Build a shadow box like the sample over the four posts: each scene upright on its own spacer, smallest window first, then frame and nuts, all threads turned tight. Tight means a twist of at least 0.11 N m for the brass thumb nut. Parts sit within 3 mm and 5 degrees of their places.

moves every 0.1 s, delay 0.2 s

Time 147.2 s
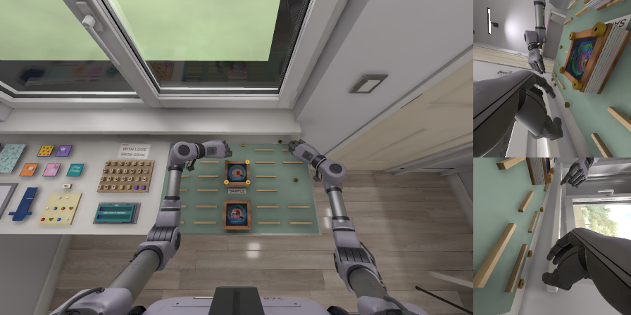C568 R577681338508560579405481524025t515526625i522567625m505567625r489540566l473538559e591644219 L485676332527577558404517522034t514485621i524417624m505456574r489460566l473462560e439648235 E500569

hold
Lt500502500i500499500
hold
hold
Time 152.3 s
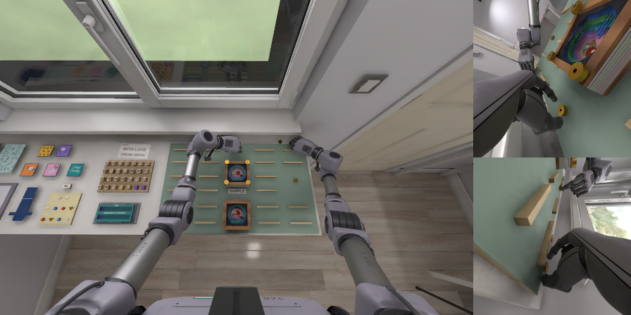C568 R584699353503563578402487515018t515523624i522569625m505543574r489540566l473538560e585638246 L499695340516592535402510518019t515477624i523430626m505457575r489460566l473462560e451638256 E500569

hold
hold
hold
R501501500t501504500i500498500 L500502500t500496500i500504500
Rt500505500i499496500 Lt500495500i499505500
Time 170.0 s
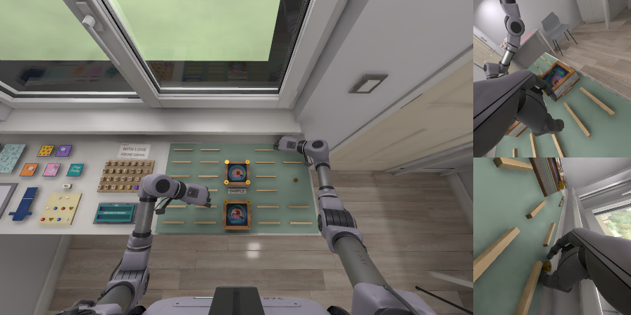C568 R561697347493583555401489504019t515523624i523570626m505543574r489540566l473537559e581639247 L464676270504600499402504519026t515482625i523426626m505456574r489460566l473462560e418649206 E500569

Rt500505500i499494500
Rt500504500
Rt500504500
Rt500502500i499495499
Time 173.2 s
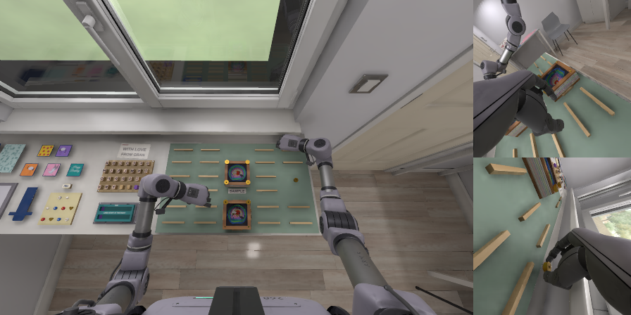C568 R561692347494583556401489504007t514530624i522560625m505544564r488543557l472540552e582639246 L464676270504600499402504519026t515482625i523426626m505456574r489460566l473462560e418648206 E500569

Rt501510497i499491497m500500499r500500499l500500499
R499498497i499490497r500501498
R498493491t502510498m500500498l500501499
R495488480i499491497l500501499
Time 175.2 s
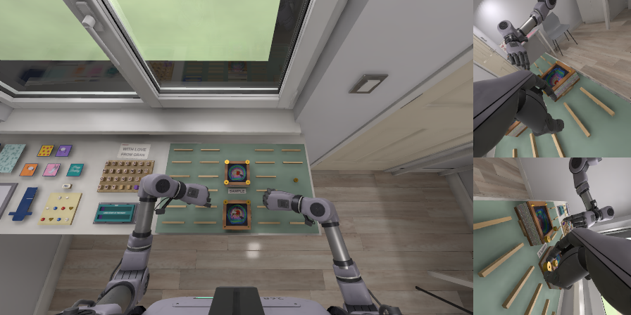C568 R534678274480583552403490477006t513531624i522560625m505543566r488542558l472539553e589642184 L464676270504600499402504519026t515482625i523426626m505456574r489460566l473462560e418648206 E500569

R476503455500493500500t503507499i500492498
R477503458500494501500i499493498
R480502464499495501500t502506499r500500501
R484502472499497500500t501505499i499495499m500500501r500499502l500499501
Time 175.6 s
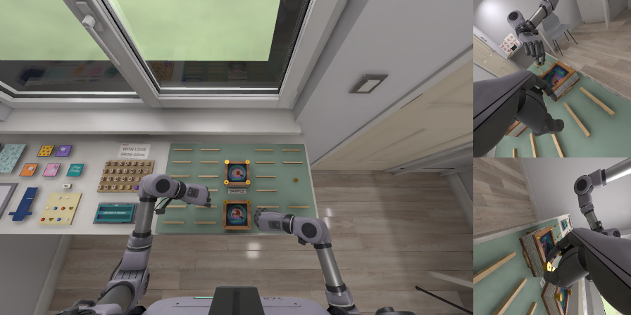C568 R524680255475583550406490468007t514530624i522560626m505544564r488543556l472540551e579640168 L464676270504600499402504519026t515482625i523426626m505456574r489460566l473462560e418648206 E500569

R489501481t501504499i500496499m500500503r500499503l500499502
R494501490t501503499i500497499m500499504r500499503l500499503
R498500496t501502500m500499504r500499503l500499503
Ri500498499m500500503r500499503l500499503
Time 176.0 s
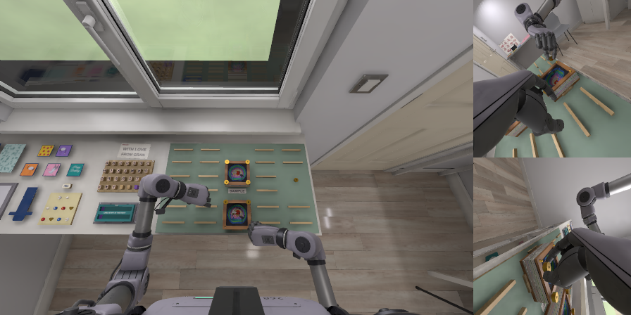C568 R518680245473583549407490465008t514530624i522561626m505544566r488542558l472539553e569635157 L464676270504600499402504519026t515482625i523426626m505456574r489460566l473462560e418648206 E500569

R500500500t501502499m500500503r500499503
Rt500502499l500500502
Rm500500502r500500502
Rt500505499i500496499
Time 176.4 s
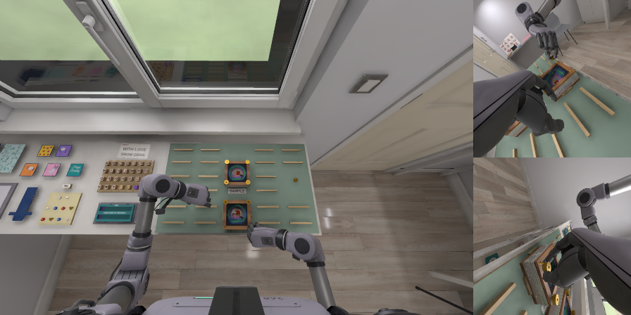C568 R517680244473583549407490465008t515529624i522561626m505544570r489541562l473538556e568634156 L464676270504600499402504519026t515482625i523426626m505456574r489460566l473462560e418648206 E500569

R498500500t501509498i499492498m500500499r500500499l500500499
R495500499501500501500t501511497i499490496m500500497r500500497l500500498
R493500499502500502500i499490497
R492502499502500502500t502508498i500492497m500500497r500500497l500500498
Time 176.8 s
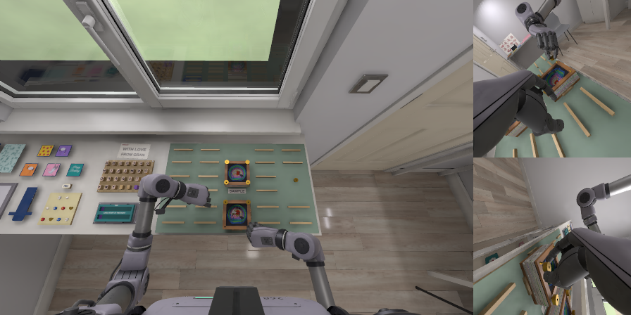C568 R517680244472583549407490465007t514530624i522560626m505544570r489541563l473538557e568635156 L464676270504600499402504519026t515482625i523426626m505456574r489460566l473462560e418648206 E500569

R493503499m500500497r500501497l500500498
R496504499m500500497l500501498
R499504499m500500497r500501498l500501498
R500504500t502509498i499491497m500501498r500501498l500501498
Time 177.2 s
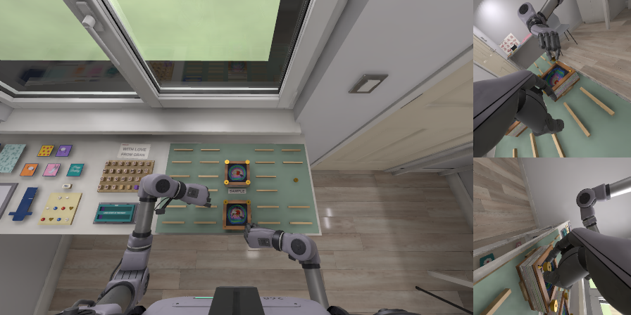C568 R514681244471581551407488465006t514530624i522560625m505544566r488541559l473539554e563634155 L464676270504600499402504519026t515482625i523426626m505456574r489460566l473462560e418648206 E500569

R500505500m500501498l500501498
R500505500r500501499
R500504500
hold
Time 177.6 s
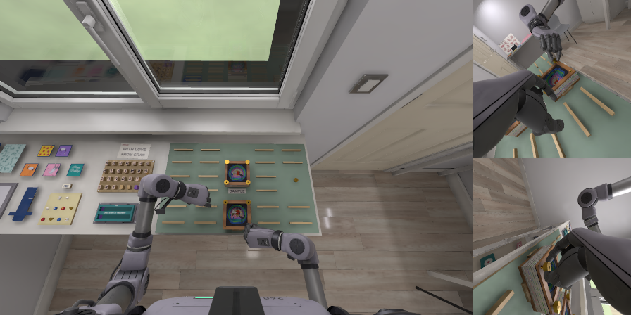C568 R513683244471581551407488465007t514530624i522560625m505545563r488542556l472540551e562634155 L464676270504600499402504519026t515482625i523426626m505456574r489460566l473462560e418648206 E500569

hold
Rt501506499i499494499
R500499500t501502500i500498500
Rt500499500i500501500
R500498501
R501491502i500501499
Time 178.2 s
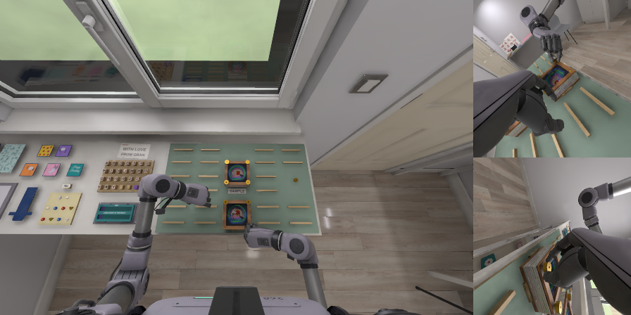C568 R514684244471581551407488465008t514529624i522560626m505545563r488543556l472540551e562634155 L464676270504600499402504519026t515482625i523426626m505456574r489460566l473462560e418648206 E500569

R505485505t500499500
R519488517499500499500t500497500i500503500
R534494530497502499500t501494500i501508501m500499505r500498504l500498504
R542499539493504498500m500498507r500499505l500499504
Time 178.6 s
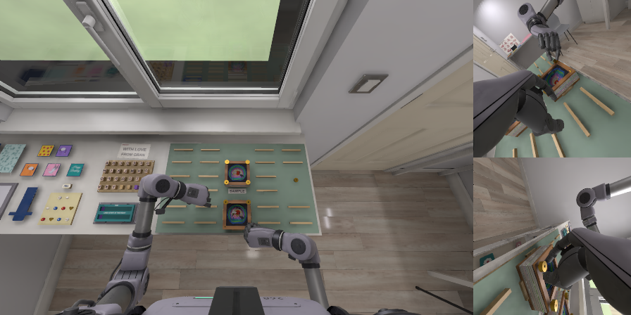C568 R514680245471581551407488465009t514528624i522561625m505545563r488543556l472540551e564635155 L464676270504600499402504519026t515482625i523426626m505456574r489460566l473462560e418648206 E500569

R542502540489506497500t501498500m500498507r500499505l500499505
R542505540487507496500m500500506r500499505l500499504
R541507539487508495500m500501504r500499505l500499504
R541508539486508495500m500501503r500499504
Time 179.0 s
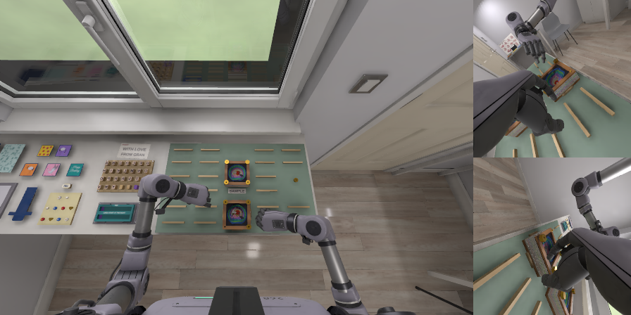C568 R530680259475587543405488471017t515523624i522569626m505543570r488542561l473539555e587639173 L464676270504600499402504519026t515482625i523426626m505456574r489460566l473462560e418648206 E500569

R542509540486508495500
R543509540486507495500
R542509539487507495500
R540509539487507495500
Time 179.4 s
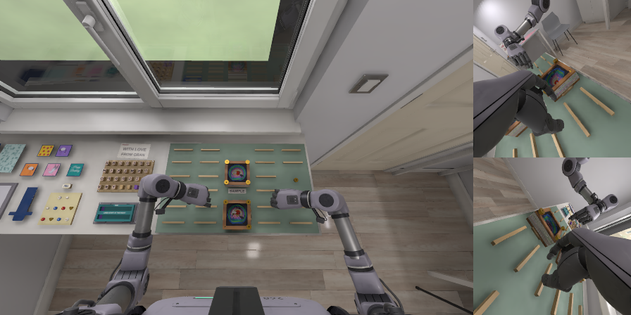C568 R549683275485595527402489484018t515524624i522569626m505543574r489540566l473538559e598640193 L464676270504600499402504519026t515482625i523426626m505456574r489460566l473462560e418648206 E500569

R540510538487507495500
R536512534489506496500
R530514528491505497500
R520512519495503498500
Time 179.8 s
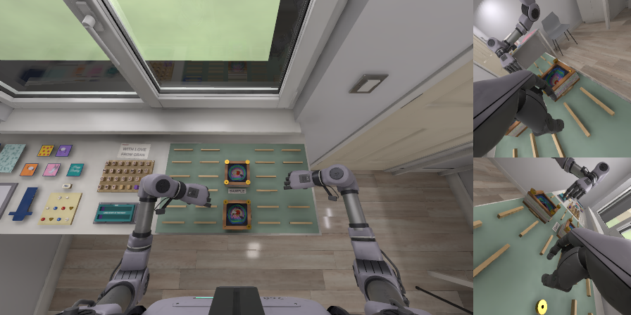C568 R567687290492599508400493496018t515524624i522569626m505544574r489540566l473538559e601639214 L464676270504600499402504519026t515482625i523426626m505456574r489460566l473462560e418648206 E500569

R511508510
R505505504
R502503501
R500501501
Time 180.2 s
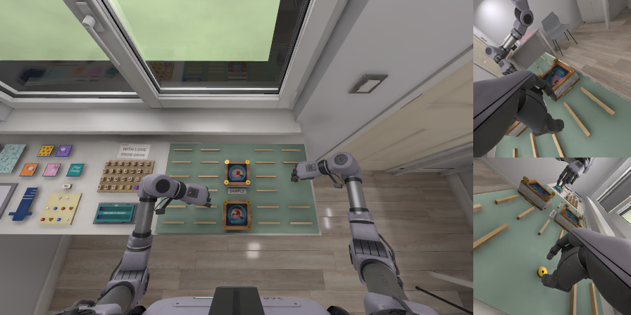C568 R577692299495600500400495501018t515524624i522569626m505544574r489540566l473538559e600638225 L464676270504600499402504519026t515482625i523426626m505456574r489460566l473462560e418648206 E500569

hold
hold
R500506500
R500511500
R500513500
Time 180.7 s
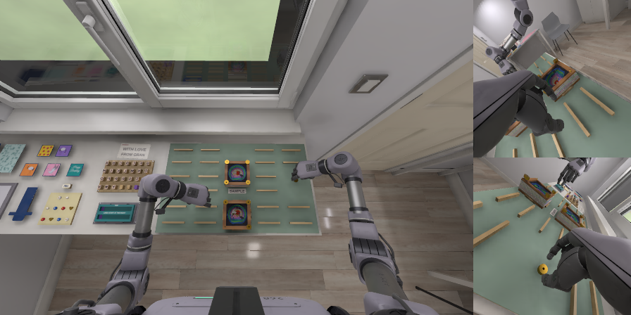C568 R577692299495600500400495501018t515524624i522569626m505544574r489540566l473538559e600638225 L464676270504600499402504519026t515482625i523426626m505456574r489460566l473462560e418648206 E500569

R500511500500500499500
R500507500
hold
hold
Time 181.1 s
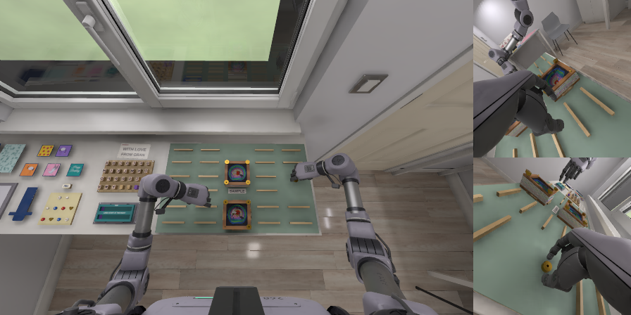C568 R577697299496600500400496501018t515524624i522569626m505544574r489540566l473538559e599639226 L464676270504600499402504519026t515482625i523426626m505456574r489460566l473462560e418648206 E500569

Rt500501500i500497500
Rt500505500i500493500
hold
Ri500495500
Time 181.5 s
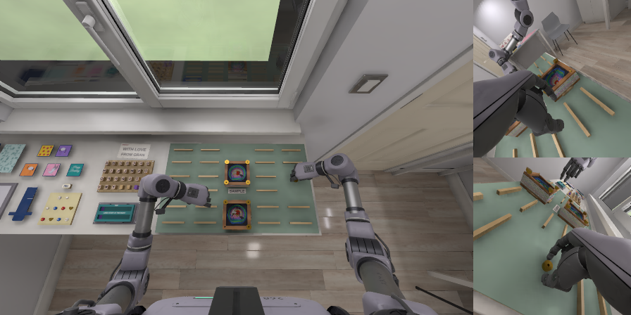C568 R577697299496600500400496501017t515524624i522568626m505544574r489540566l473538559e598639226 L464676270504600499402504519026t515482625i523426626m505456574r489460566l473462560e418648206 E500569

Rt500506500
Rt500506500
Rt500504499i500497499
Rt500507499i500499499
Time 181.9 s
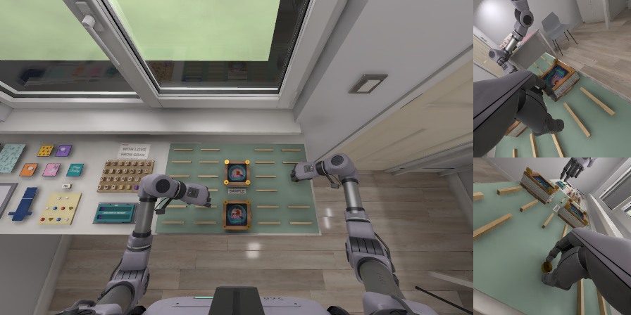C568 R577697299496600500400496501012t515525625i522562626m505544574r489540566l473538559e598639226 L464676270504600499402504519026t515482625i523426626m505456574r489460566l473462560e418648206 E500569

Rt500507499
Rt500505499i500499500
Rt500509497i499493498m500500499r500500499
Rt501514496i499488496m500500497r500500497l500500497
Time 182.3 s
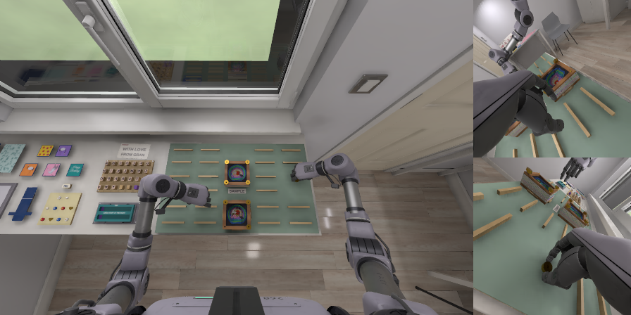C568 R577697299497600500400497501010t515527625i522562625m505544574r489540566l473538559e598639226 L464676270504600499402504519026t515482625i523426626m505456574r489460566l473462560e418649206 E500569

Rt501515496i499488495
R499499500t502516496i499486495m500500497r500500497
R499493500m500500497r500500497l500500498
R498485498i499487495m500500497l500500498
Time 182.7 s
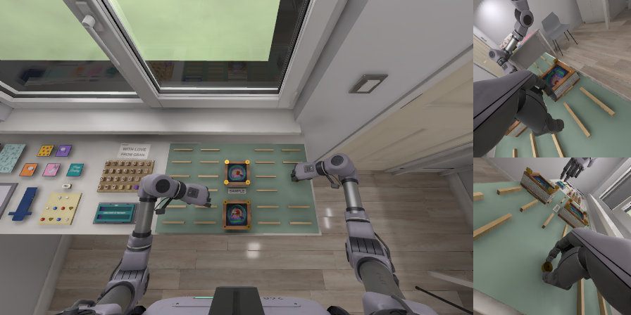C568 R577697299496600500400496501009t514528624i522560625m505544571r489540563l473538557e598639226 L464676270504600499402504519026t515482625i523426626m505456574r489460566l473462560e418648206 E500569

R490477491i499486495m500500497r500500497l500500498
R479475482t503513497i499487496m500500497l500501498
R468480472t503512497i499488496m500500497r500501497l500501498
R461487466t502510497i499490496m500500497r500501497l500501498
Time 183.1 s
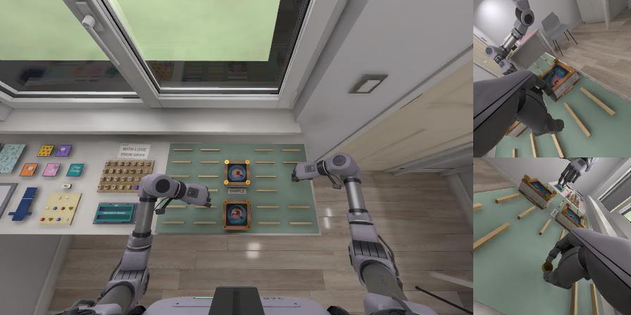C568 R574690297496600501400496501006t514530624i522559625m505544568r489540560l473538554e600639224 L464676270504600499402504519026t515482625i523426626m505456574r489460566l473462560e418649206 E500569

R458491464t502508498i499492497m500500497l500501498
R456492463t502506498i499494498m500501499r500501499
R457492464t502505499i499496499m500501501r500501501l500500501
R458492464m500500502r500500502
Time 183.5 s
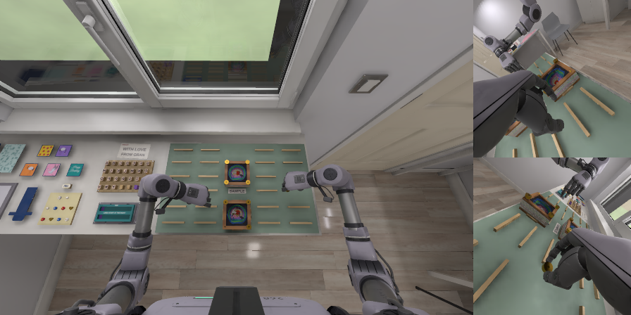C568 R558685283497600501400497501007t514529624i522559625m505544564r488541557l472539552e598641211 L464676270504600499402504519026t515482625i523426626m505456574r489460566l473462560e418648206 E500569

R457492464t502507499i500494498
R458492464
R458492465t501506499
R459494465t501505499i500495499m500500501
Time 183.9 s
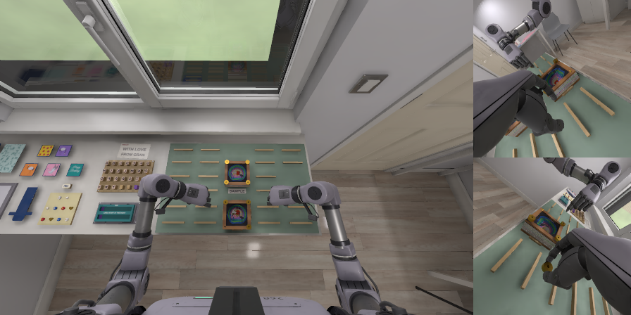C568 R540681268497600501400497501007t515529624i522560625m505544565r488542558l472539553e588646198 L464676270504600499402504519026t515482625i523426626m505456574r489460566l473462560e418648206 E500569

R464497469t501504499i500496499m500500502r500500501l500500501
R469499473t501503499i500497499m500500502r500500502l500499502
R478500482m500500503r500499503l500499502
R486500488t501502499i500498499l500499502
